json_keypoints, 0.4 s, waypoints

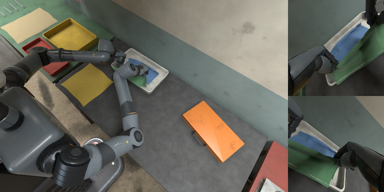R 656 5 104, 10 -1 -100, 100 1 10, 0, tips 14 54 121, 25 63 126, 6 70 122, -14 43 56. L 635 188 80, -17 0 -99, -99 -2 17, 0, tips 9 -53 120, 24 -52 125, 6 -71 122, -14 -43 56. Base. Camera 194 -430 977, 36 32 -88, 67 -74 0
{"right": {"points": [643.9, 6.0, 223.1, 645.7, 4.6, 102.7, 665.6, 4.8, 104.6], "thumb": [14.1, 54.4, 120.6], "index": [24.9, 62.8, 125.7], "middle": [5.6, 70.1, 122.4], "ring": [-13.5, 42.6, 56.2]}, "left": {"points": [654.9, 188.0, 197.8, 625.1, 187.8, 81.2, 644.8, 188.1, 77.8], "thumb": [9.2, -52.7, 119.7], "index": [23.9, -52.4, 125.5], "middle": [5.6, -70.6, 121.8], "ring": [-13.6, -42.7, 56.3]}, "base": [0.0, 0.0, 0.000]}

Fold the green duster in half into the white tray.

{"right": {"points": [663.9, 7.0, 208.3, 666.6, 5.4, 87.9, 686.5, 5.6, 90.1], "thumb": [21.1, 76.5, 108.5], "index": [23.0, 42.4, 118.3], "middle": [5.6, 64.6, 120.7], "ring": [-13.4, 42.6, 56.1]}, "left": {"points": [671.5, 188.7, 188.0, 642.0, 188.5, 71.3, 661.7, 188.8, 68.0], "thumb": [20.6, -76.4, 106.6], "index": [22.1, -30.2, 115.0], "middle": [5.6, -69.7, 121.4], "ring": [-13.4, -42.6, 56.5]}}
